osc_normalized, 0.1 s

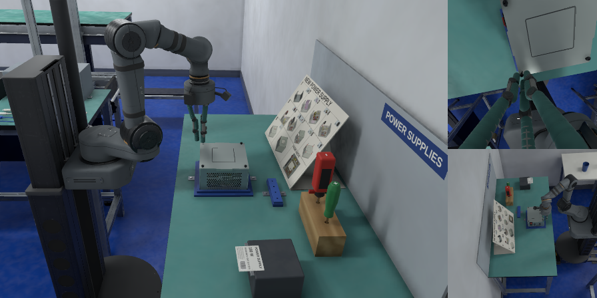R 387 48 119, 2 0 -100, 50 -87 1, 12. Base. Camera 400 -1067 688, 5 87 -48, 100 -4 3

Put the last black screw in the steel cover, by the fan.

[0.001, 0.002, -0.007, 0.000, 0.000, 0.000, 0.84, 0.000, 0.000, 0.000]
